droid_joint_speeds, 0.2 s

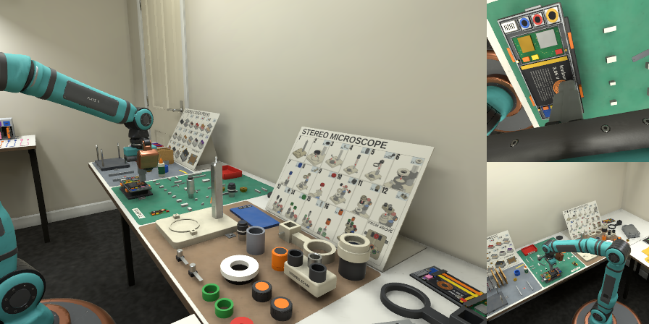R joints 21 -10 123 0 68 112, 494 -166 838, -1 1 -100, 73 -68 -1, 0. Base. Camera -507 -795 1182, 94 22 -24, 23 -97 0

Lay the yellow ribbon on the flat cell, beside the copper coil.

[-0.03, 0.43, -0.42, 0.00, -0.01, 0.08, 0.86, 0.000, 0.000, 0.00]
